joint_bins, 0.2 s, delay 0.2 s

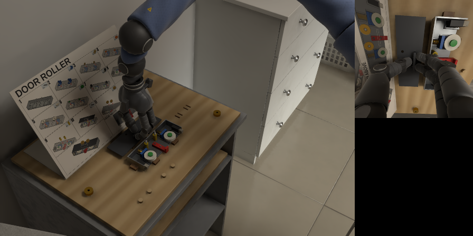R joints 4 114 -31 109 -58 14 -1, 467 -778 53, 0 0 -100, -29 96 0, 8, tips 0 -16 176, 15 14 178, -15 14 178. Torso joints 625. Base. Camera 956 56 1023, -44 -57 -69, -79 61 0

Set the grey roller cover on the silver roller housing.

128 128 128 128 128 128 128 0 128 132 126 128 124 126 128 125 126 128 128 128 128
